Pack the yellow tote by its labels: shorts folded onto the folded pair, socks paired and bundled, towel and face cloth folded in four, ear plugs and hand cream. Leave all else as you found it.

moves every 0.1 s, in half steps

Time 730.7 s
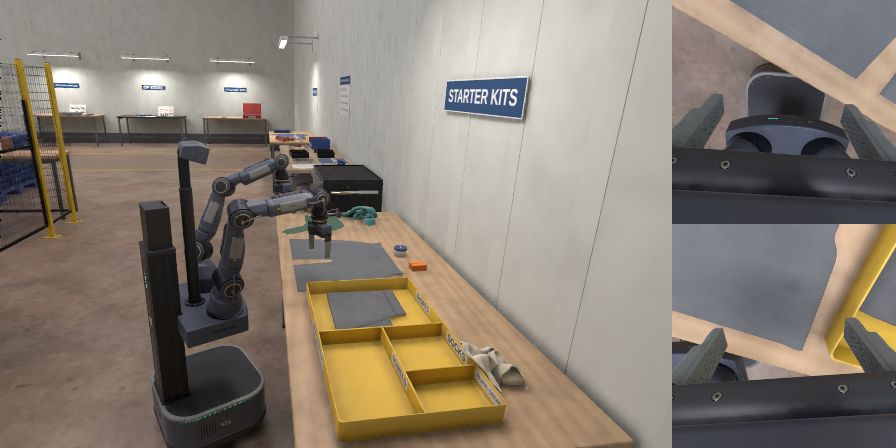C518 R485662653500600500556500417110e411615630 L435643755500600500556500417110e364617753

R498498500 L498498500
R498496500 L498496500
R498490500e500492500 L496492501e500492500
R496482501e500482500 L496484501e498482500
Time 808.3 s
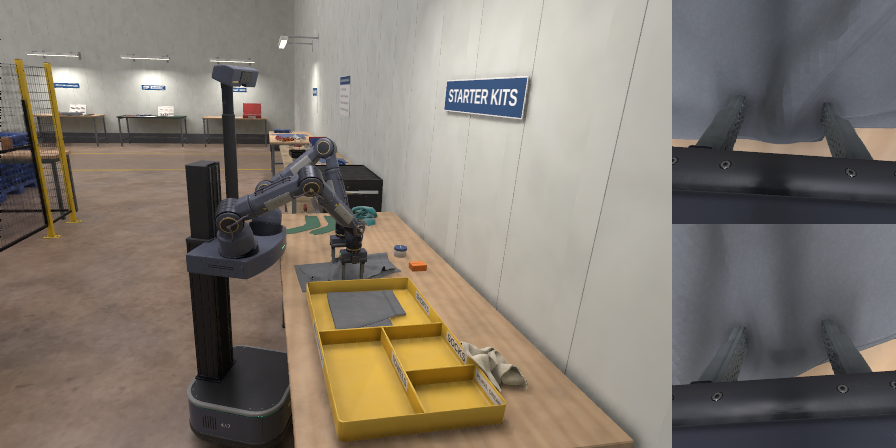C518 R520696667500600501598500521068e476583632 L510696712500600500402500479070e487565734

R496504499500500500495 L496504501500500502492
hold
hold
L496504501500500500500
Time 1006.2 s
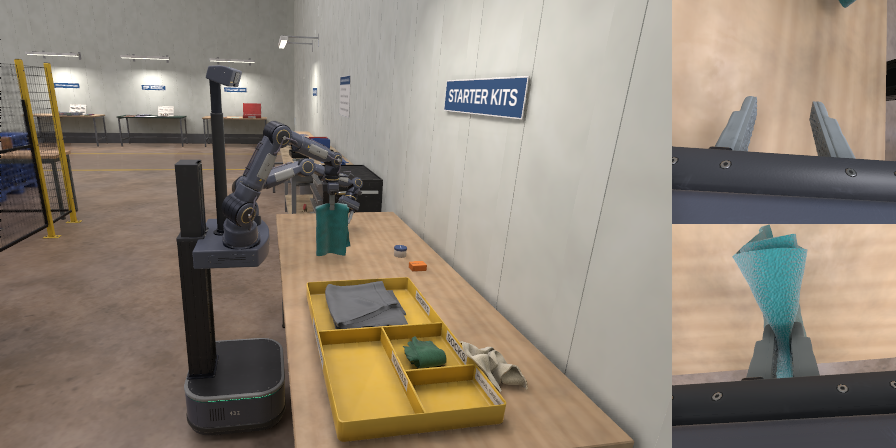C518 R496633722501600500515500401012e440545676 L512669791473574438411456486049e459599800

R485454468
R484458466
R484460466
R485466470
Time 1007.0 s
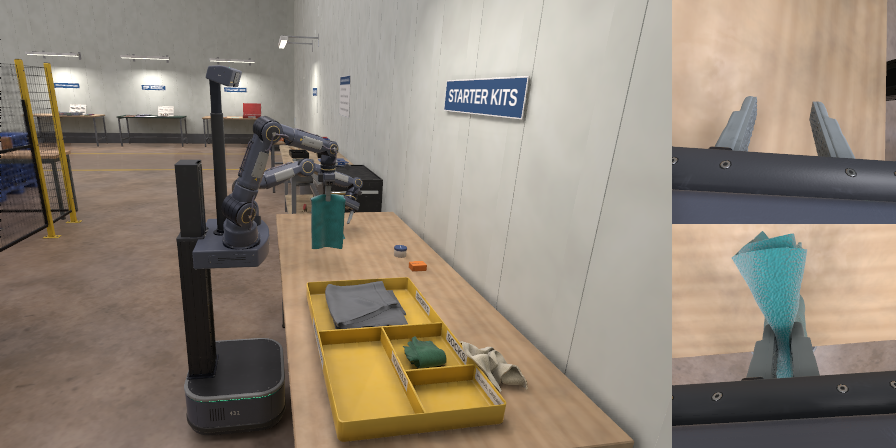C518 R492621712501600500515500401012e432540665 L512669791473574438411456486049e459599800

hold
hold
hold
hold
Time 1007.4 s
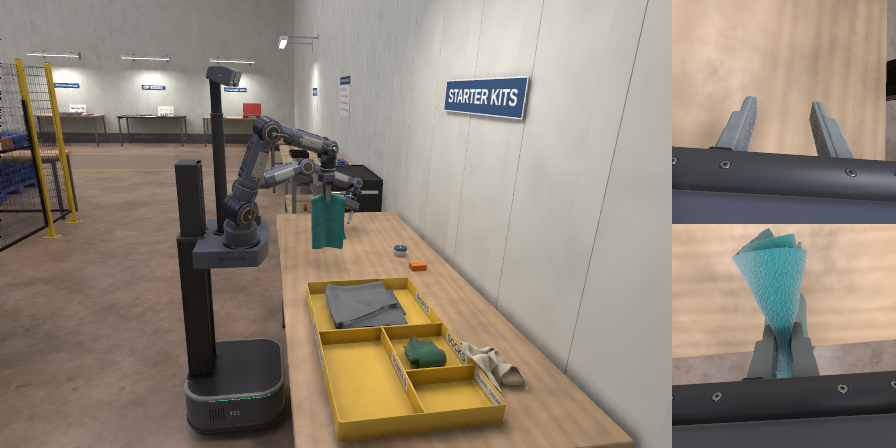C518 R492621712500600500515500401012e432540665 L512669791473574438411456486049e459599800

hold
hold
hold
hold
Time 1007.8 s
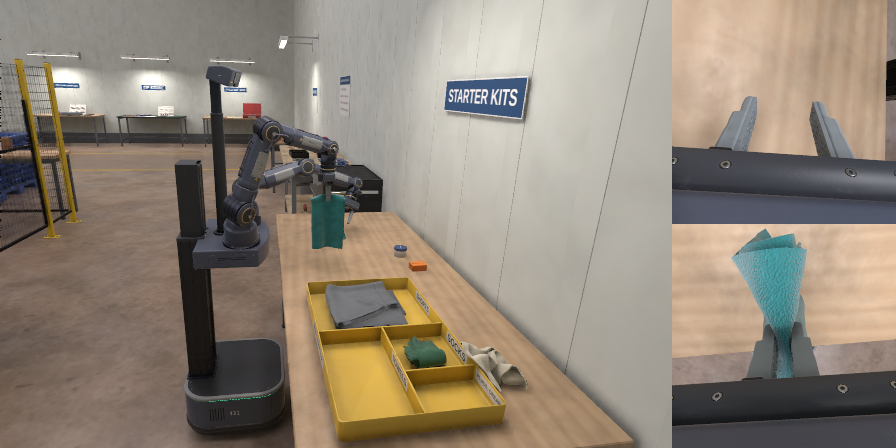C518 R492621712501600500515500401012e432540665 L512669791473574438411456486049e459599800

hold
hold
hold
hold
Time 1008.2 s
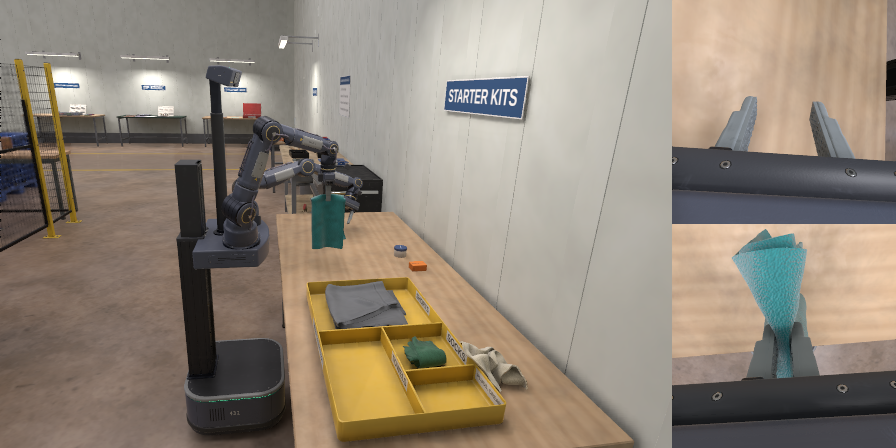C518 R492621712501600500515500401012e432540665 L512669791473574438411456486049e459599800

hold
hold
hold
hold
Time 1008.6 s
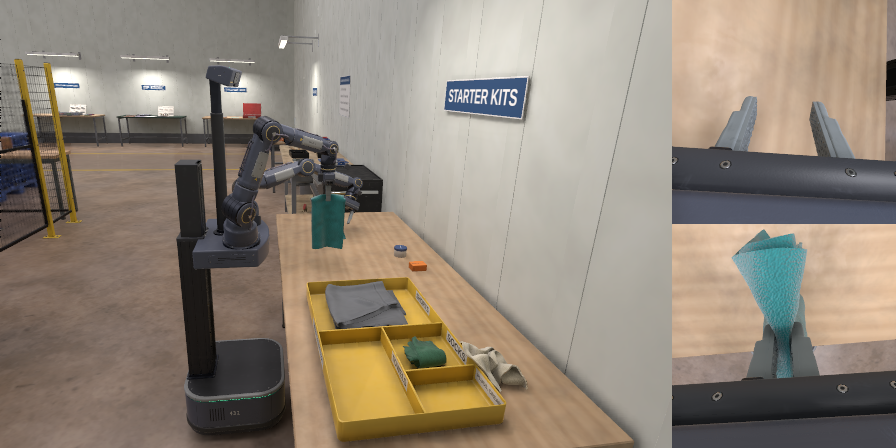C518 R492621712501600500515500401012e432540665 L512669791473574438411456486049e459599800

hold
hold
hold
hold
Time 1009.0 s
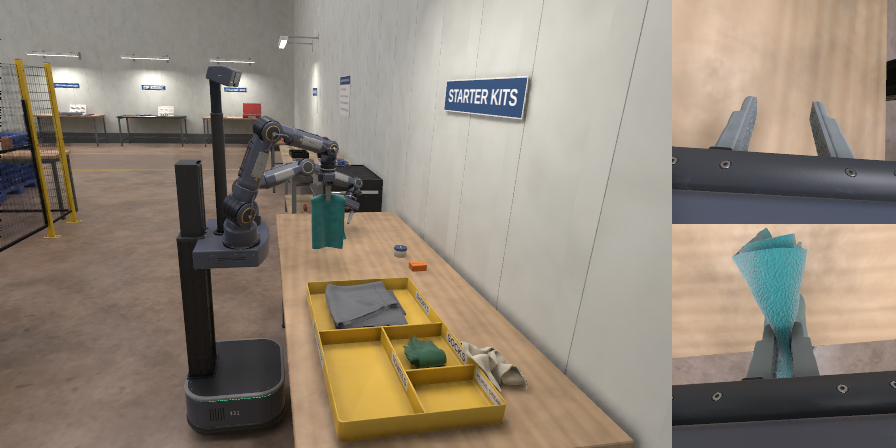C518 R492621712501600500515500401012e432540665 L512669791473574438411456486049e459599800

hold
hold
hold
hold
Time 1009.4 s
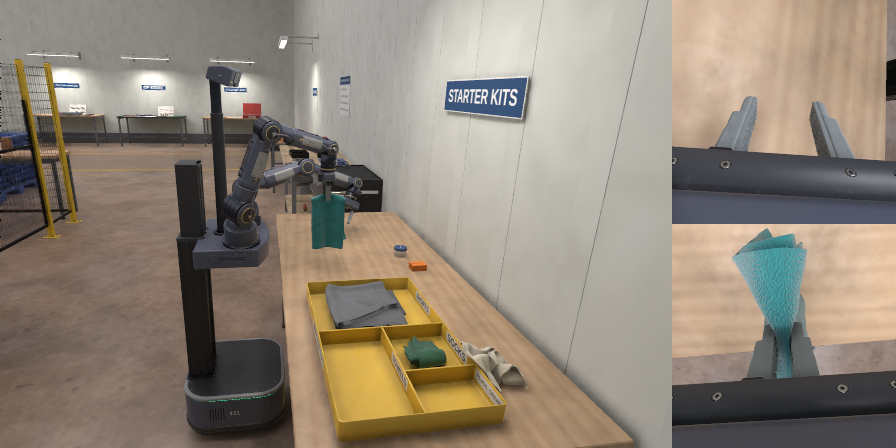C518 R492621712501600500515500401012e432540665 L512669791473574438411456486049e459599800

hold
hold
hold
hold
B500499500
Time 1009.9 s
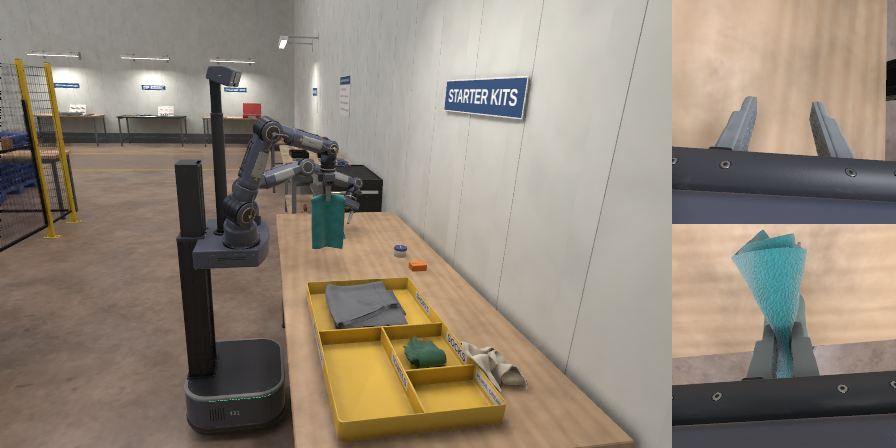C518 R492621712501600500515500401012e432540665 L512669791473574438411456486049e459599800

B500496500
B501490500
B502483500
B502476500
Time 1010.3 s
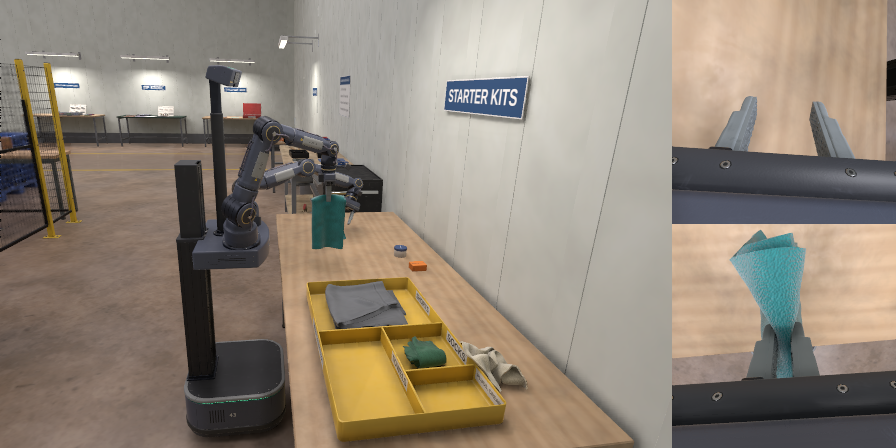C518 R493621708501600499515499401012e433540661 L513670787473574438411456486049e460599796

B503471500
B503465500
B504459500
B504454500
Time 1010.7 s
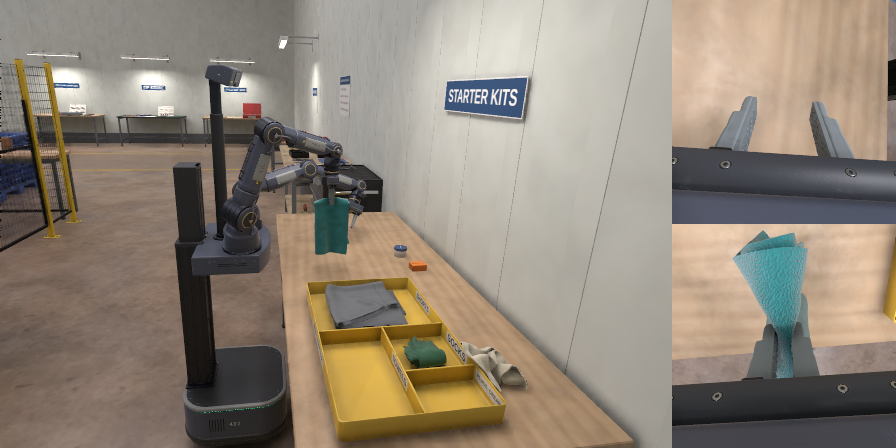C518 R496621693501600499515499401012e437540646 L517670772473574438411456486049e464599781

B505450500
B505445500
B505440500
B506436500
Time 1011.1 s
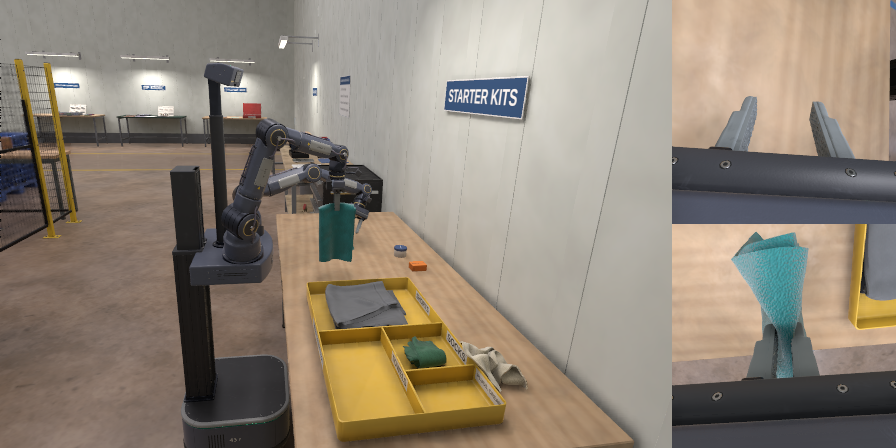C518 R502621670501600499515499401012e443540623 L523670748473574438411456486049e469599758

B506435500
B506432500
B506431500
B507428500
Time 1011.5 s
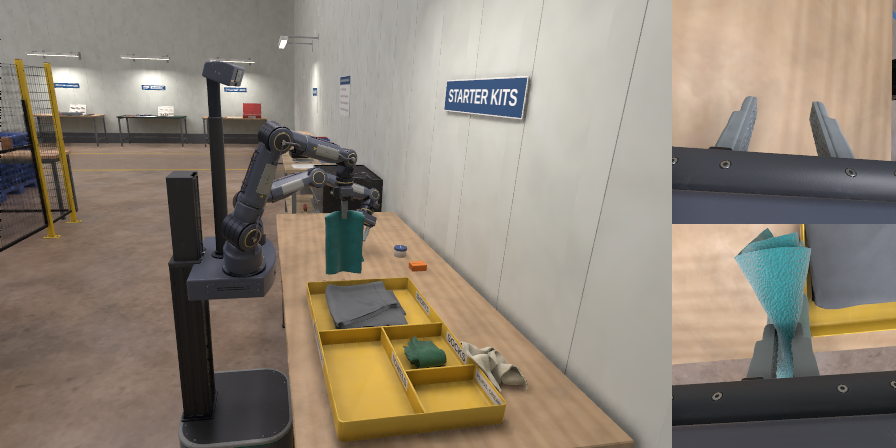C518 R510621641501600500515499401012e450540594 L530670719473574438411456486049e477599729

B507428500
B507428500
B506429500
B506429500
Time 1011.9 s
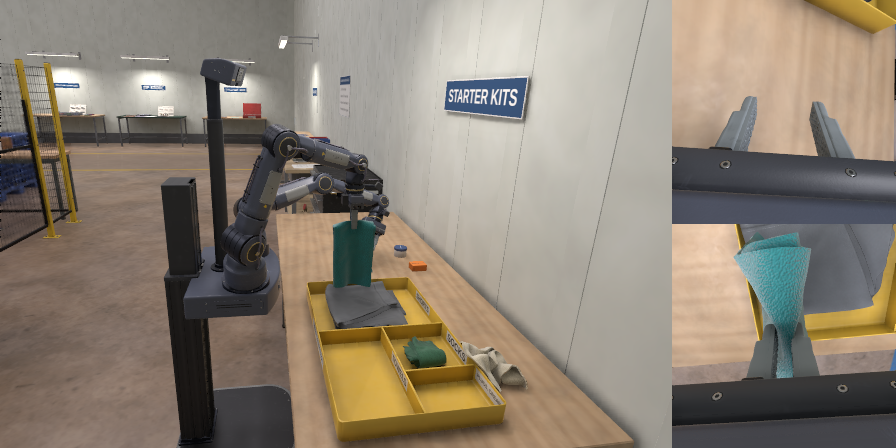C518 R518621610500600500515500401012e458540563 L538670688473574438411456486049e484599698

B506431500
B506435500
B506437500
B506440500
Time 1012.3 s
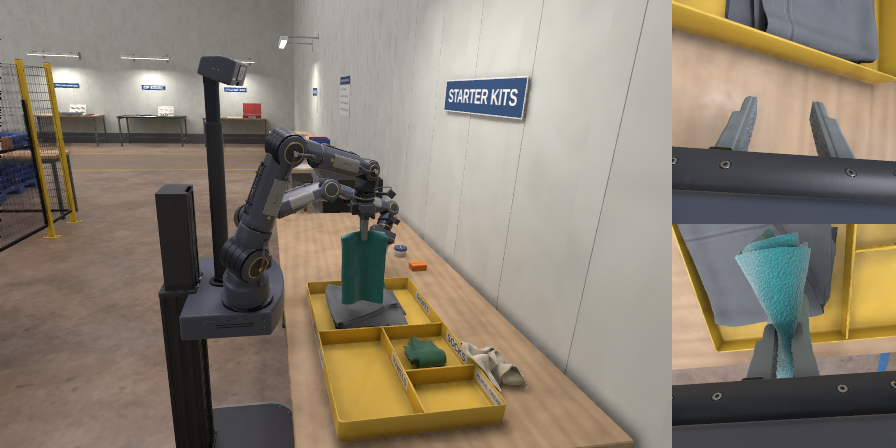C518 R525621581500600500515500401012e465540534 L545669660473574438411456486049e492599670

B505444500
B505448500
B505453500
B504459500
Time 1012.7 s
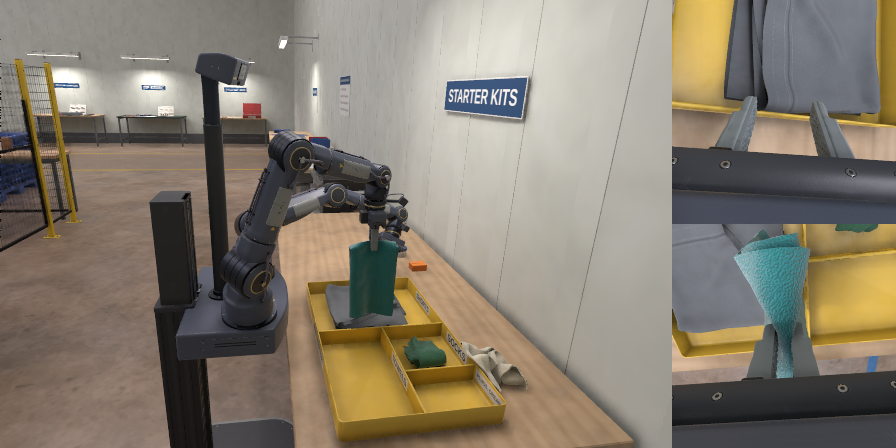C518 R531621558501600500515500401012e471540512 L551669637473574438411456486049e497599647

B503464500
B502470500
R496498501500498500500 B502476500
B502482500
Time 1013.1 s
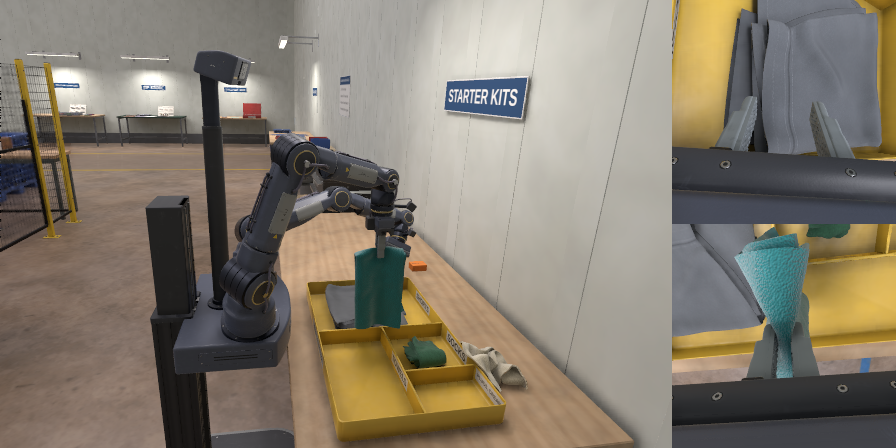C518 R534621545500600500515500401012e474540498 L554669623473574438411456486049e501599633

B501488500
hold
hold
hold
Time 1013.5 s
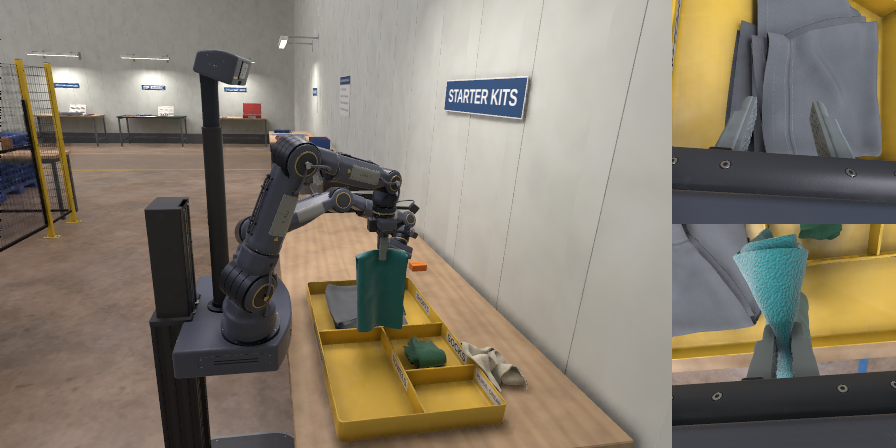C518 R534621542500600500515500401012e475540495 L555669620473574438411456486049e501599630

hold
hold
hold
hold
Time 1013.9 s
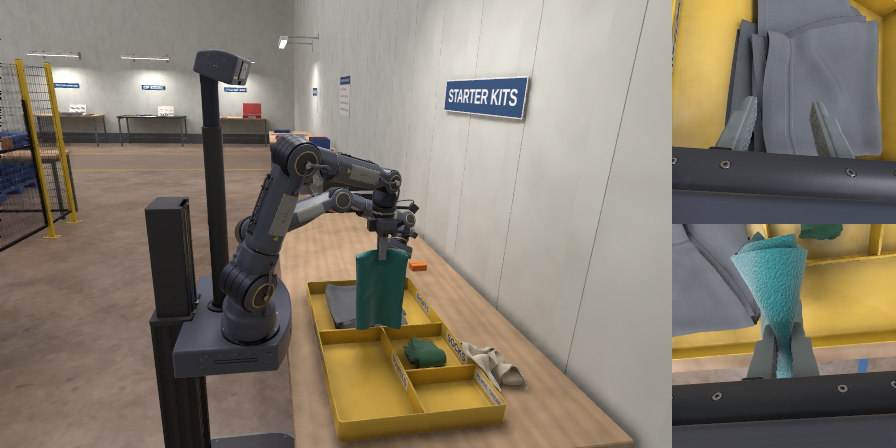C518 R534621542500600500515500401012e475540495 L555669621473574438411456486049e501599630

hold
hold
hold
hold
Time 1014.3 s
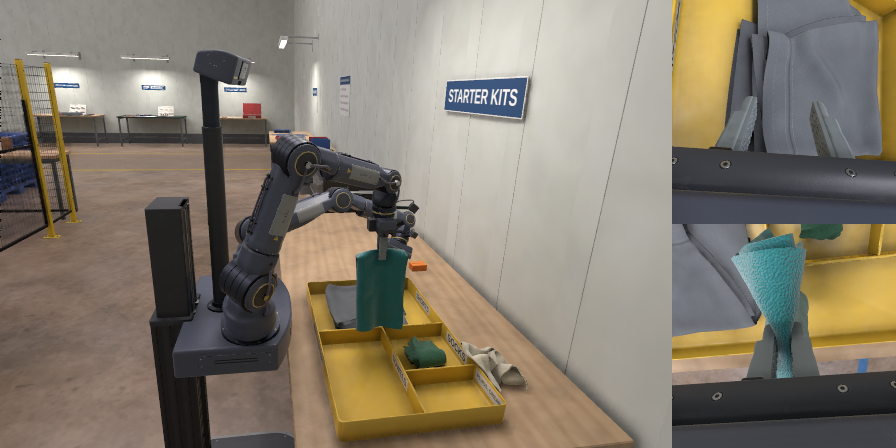C518 R534621542500600500515500401012e475540495 L555669621473574438411456486049e501599631

hold
hold
hold
hold
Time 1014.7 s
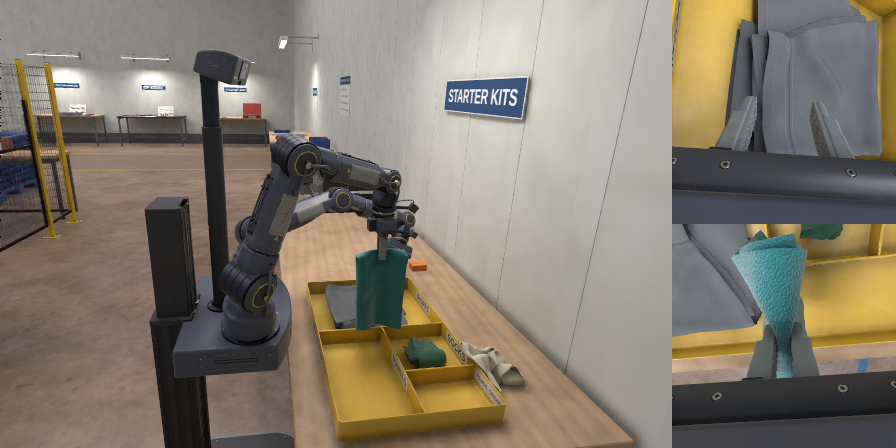C518 R534621542500600500515500401012e475540495 L555669621473574438411456486049e501599631

hold
hold
hold
hold
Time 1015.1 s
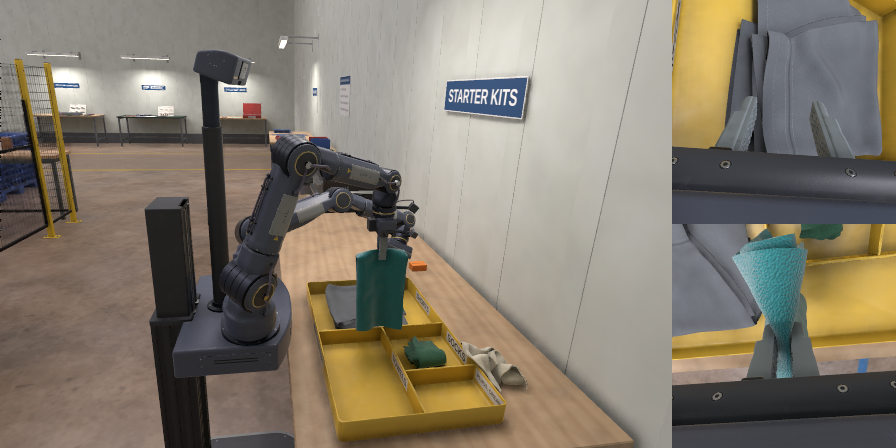C518 R534621542500600500515500401012e475540495 L555669621473574438411456486049e501599631

hold
hold
hold
hold
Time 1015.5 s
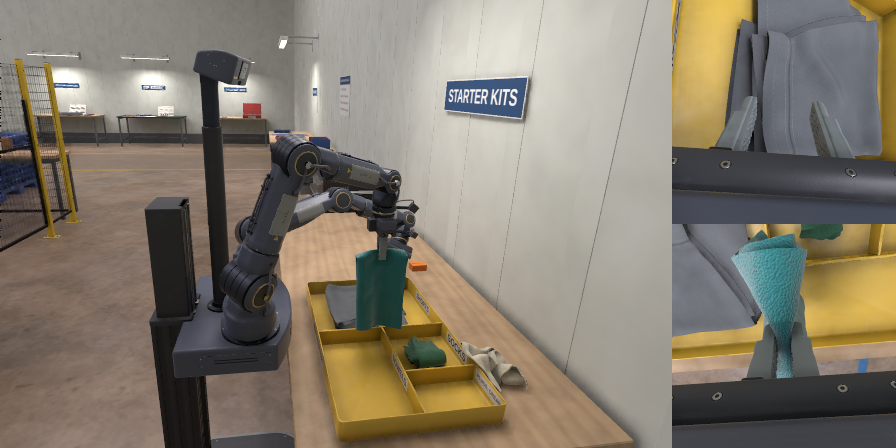C518 R534621542500600500515500401012e475540495 L555669621473574438411456486049e501599631

hold
hold
hold
hold
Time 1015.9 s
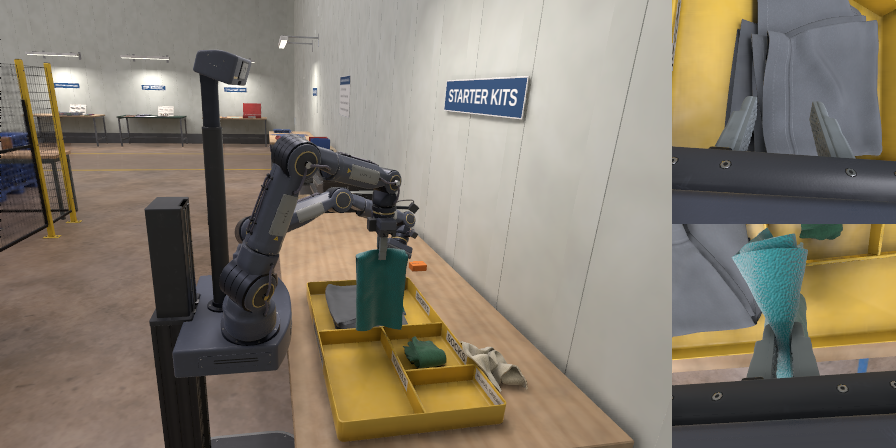C518 R534621542500600500515500401012e475540495 L555669621473574438411456486049e501599631

hold
hold
hold
hold
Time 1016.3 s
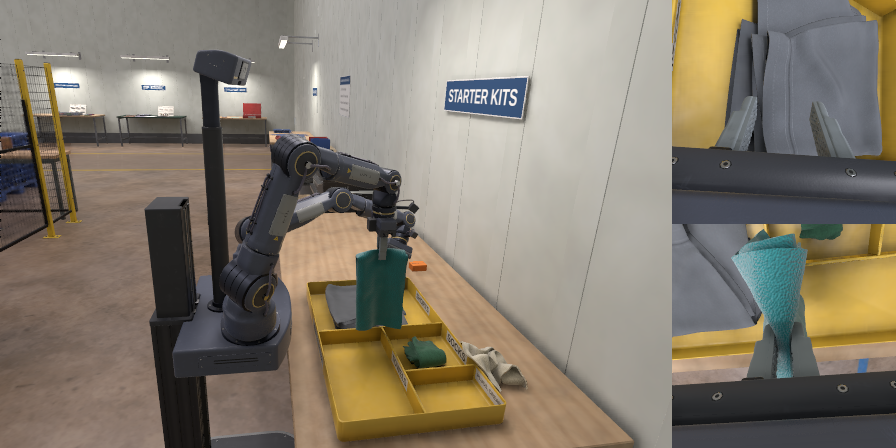C518 R534621542500600500515500401012e475540495 L555669621473574438411456486049e501599631

hold
hold
hold
hold
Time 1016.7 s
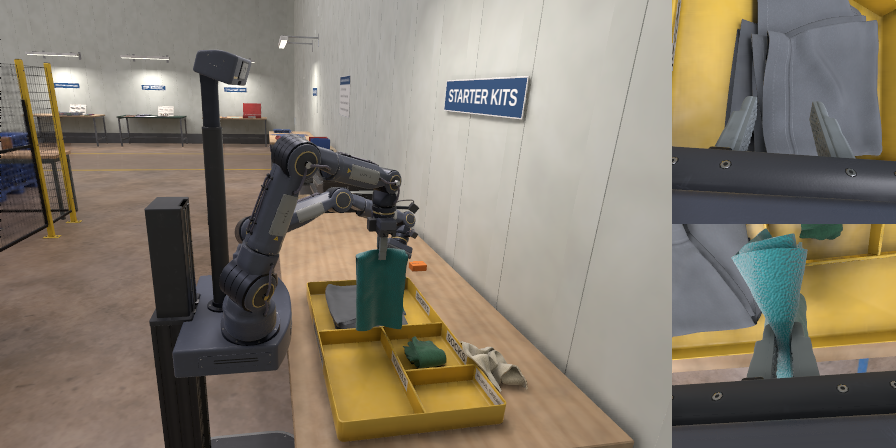C518 R534621542500600500515500401012e475540495 L555669621473574438411456486049e501599631

hold
hold
hold
hold
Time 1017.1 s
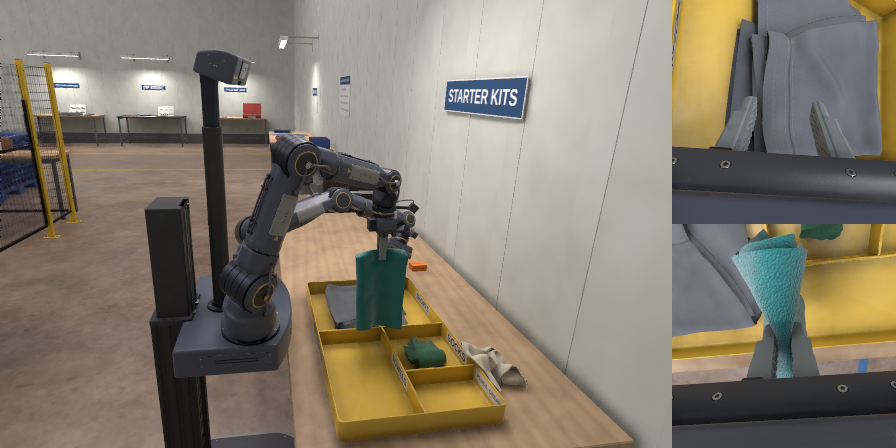C518 R534621542500600500515500401012e475540495 L555669621473574438411456486049e501599631

hold
hold
hold
hold
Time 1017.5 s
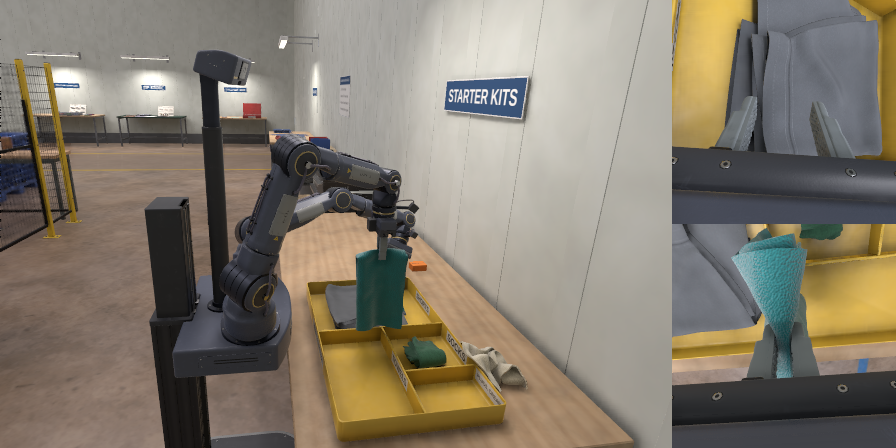C518 R534621542500600500515500401012e475540495 L555669621473574438411456486049e501599631

hold
hold
hold
R495498495
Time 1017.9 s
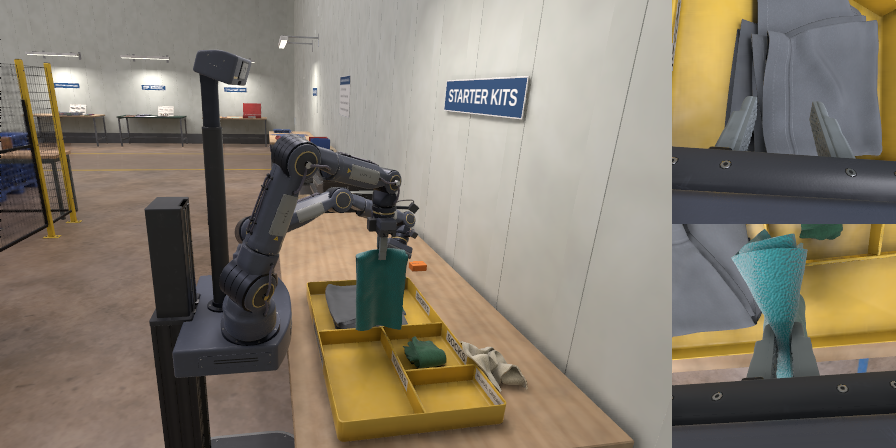C518 R534621542500600500515500401012e475540495 L555669621473574438411456486049e501599631

R494498489
R491498479
R485498470
R481498458
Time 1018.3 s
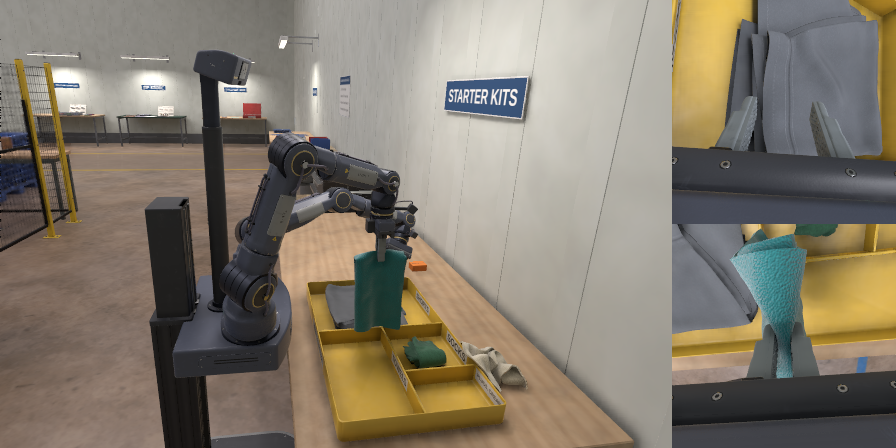C518 R533621538500600500515500401012e473539492 L555669621473574438411456486049e501599631

R480498453
R479498447
R479498445
R481500442
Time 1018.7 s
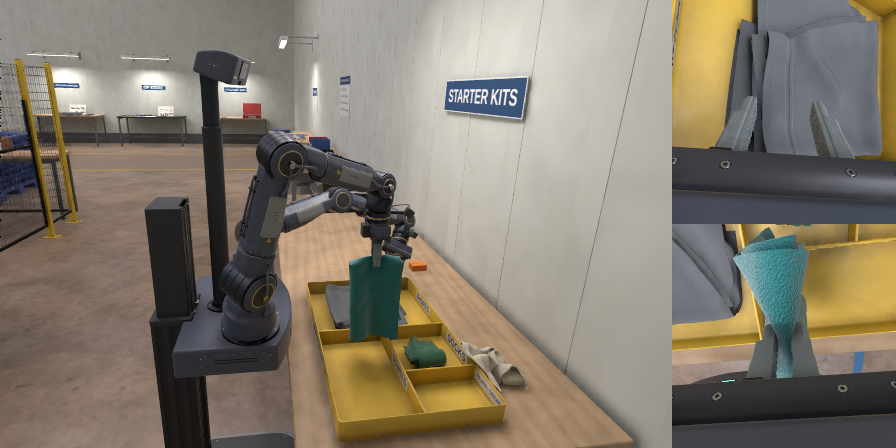C518 R528621527501600500515500401012e467538483 L555669621473574438411456486049e501599631

R481500444
R483498446
R487498443
R489498443
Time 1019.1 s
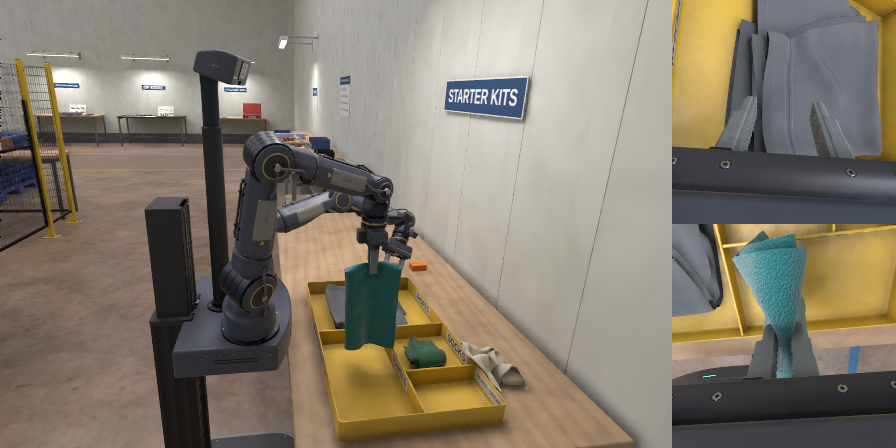C518 R525621515501600500515500401012e461538475 L555669621473574438411456486049e501599631

R491498445
R493500444
R493502442
R495502442
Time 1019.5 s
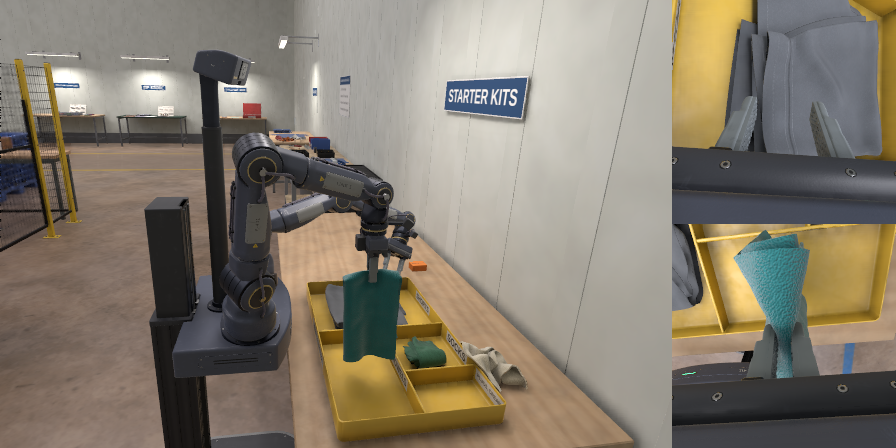C518 R524621503500600500515500401012e456539469 L555669621473574438411456486049e501599631

R494504440
R497506442
R497508442
R497510442
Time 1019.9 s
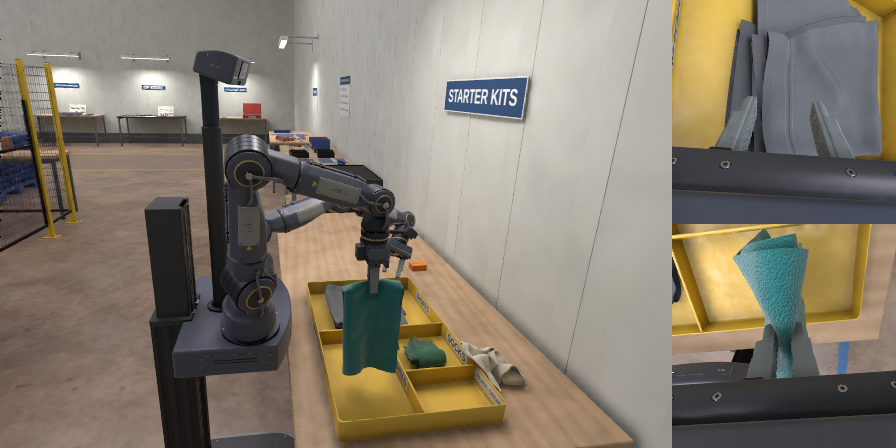C518 R523623490500600500515500401012e453539466 L555669621473574438411456486049e501599631

R499510443
R501510445
R501512445500500500500
R502516447
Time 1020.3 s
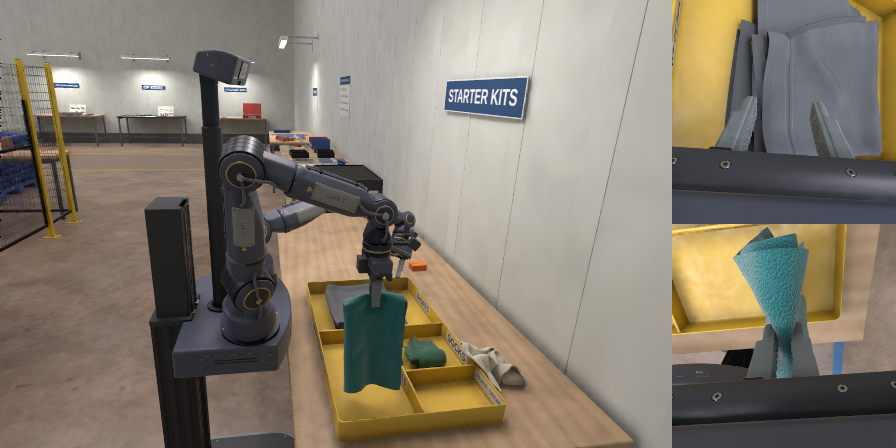C518 R524626478500600500515500401012e451540464 L555669621473574438411456486049e501599631

R504520449
R505524453
R503526459
R502524465
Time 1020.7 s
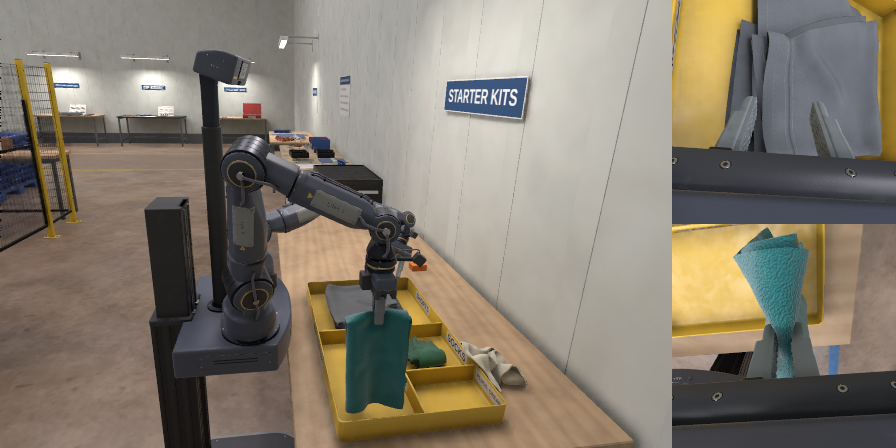C518 R525631468500600500515500401012e454539465 L555669621473574438411456486049e501599631

R502518473
R499512482
R498508490
hold
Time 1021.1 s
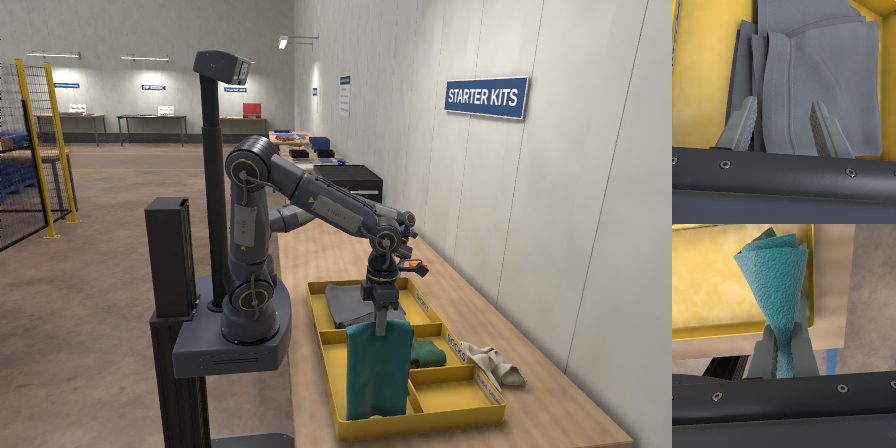C518 R526635463500600500515500401012e456540466 L555669621473574438411456486049e501599631

hold
R498498500
hold
hold
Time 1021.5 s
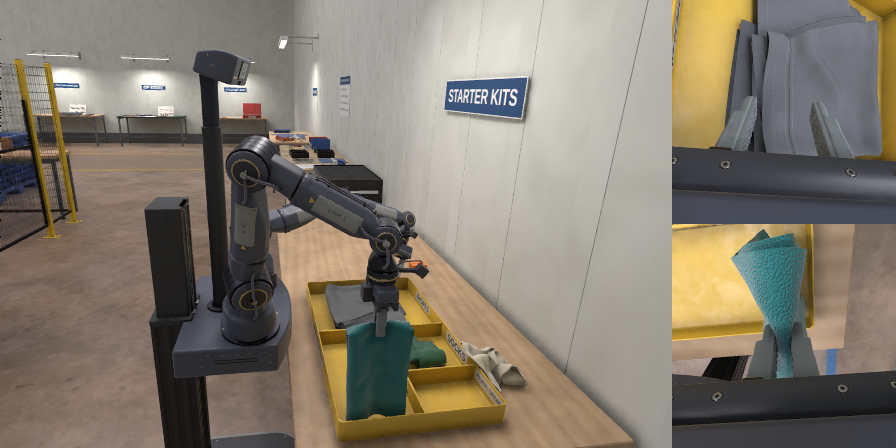C518 R526635463500600500515500401012e456540466 L555669621473574438411456486049e501599631

hold
hold
hold
hold
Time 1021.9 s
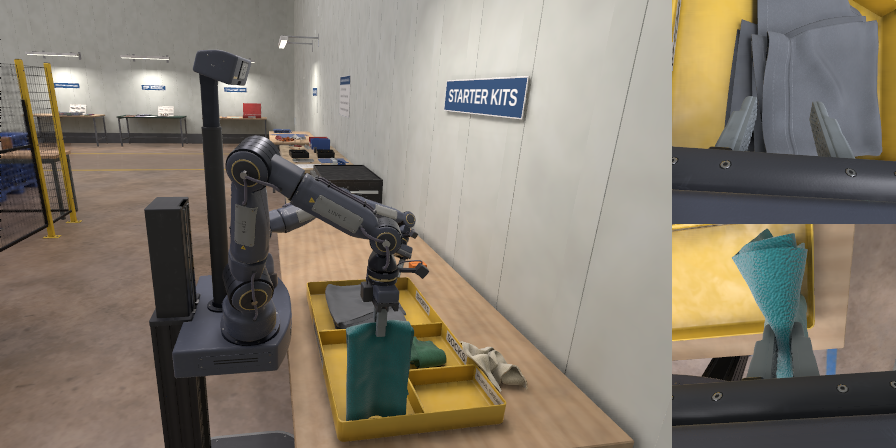C518 R526635463500600500515500401012e456540466 L555669621473574438411456486049e501599631

hold
R498498498
hold
hold
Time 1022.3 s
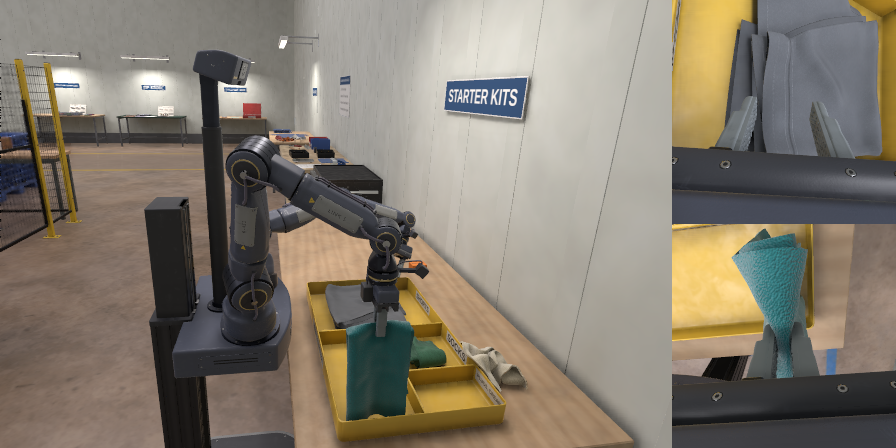C518 R526635463500600500515500401012e456540466 L555669621473574438411456486049e501599631

hold
hold
hold
hold
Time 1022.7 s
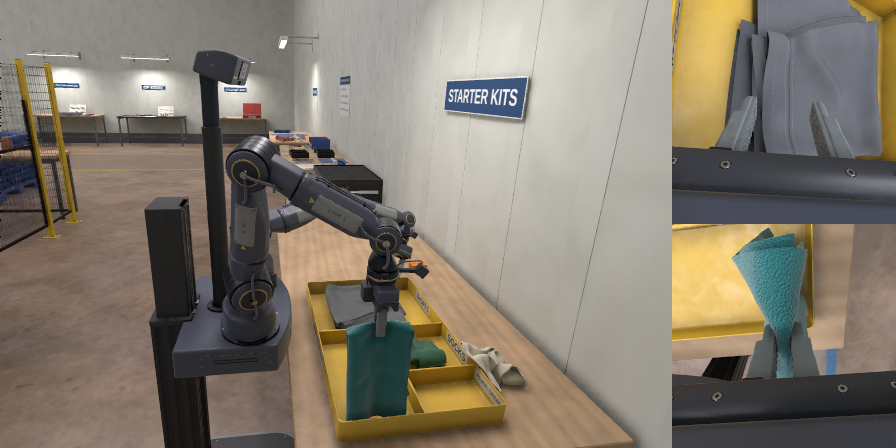C518 R526635463500600500515500401012e456540466 L555669621473574438411456486049e501599631

hold
hold
hold
hold
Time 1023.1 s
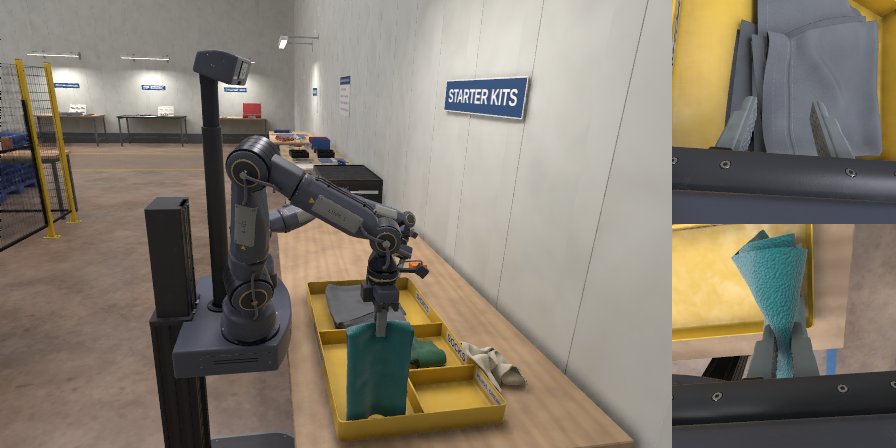C518 R526635463500600500515500401012e456540466 L555669621473574438411456486049e501599631

R496500503
R496504503
R495510505498500500500
R493514509496500499500
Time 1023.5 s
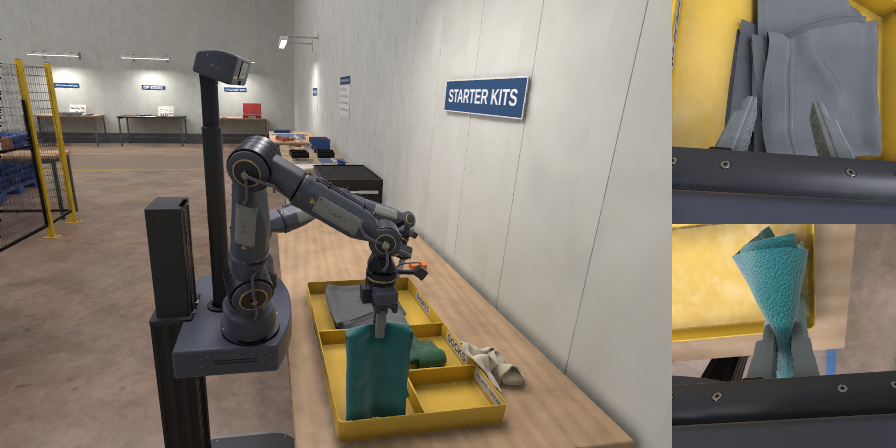C518 R525637464500600499515499401012e456540466 L555669621473574438411456486049e501599631

R492518513496500499500
R493522517496500499500
R494524525494500499500
R493524532489500498500
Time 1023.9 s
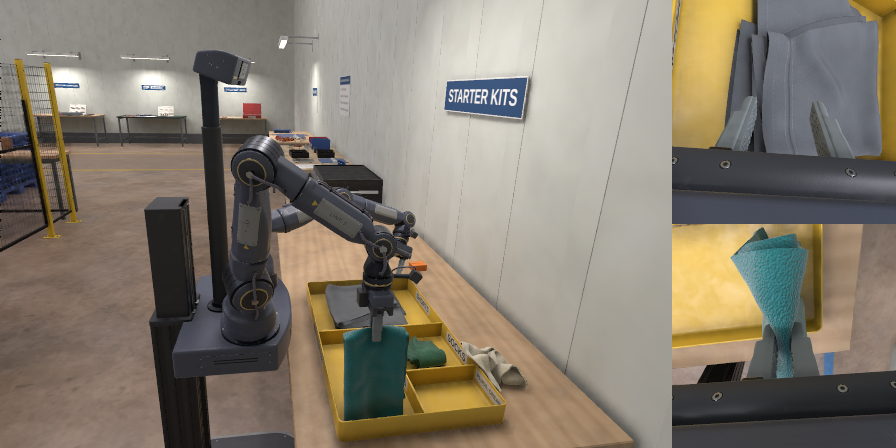C518 R524642468501600495515495401012e458539467 L555669621473574438411456486049e501599631

R493522534489498498500
R491522534492500499500
R491524534492500499500
R493526534491500497500
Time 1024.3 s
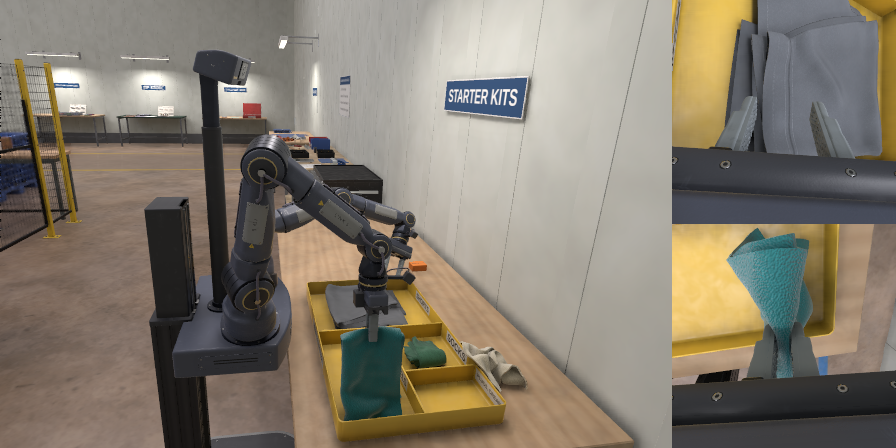C518 R523648476502599488515488402012e462539470 L555669621473574438411456486049e501599631

R493526534489500498500
R491526534489500498500
R493526534491500497500e529500540
R493526532492500499500
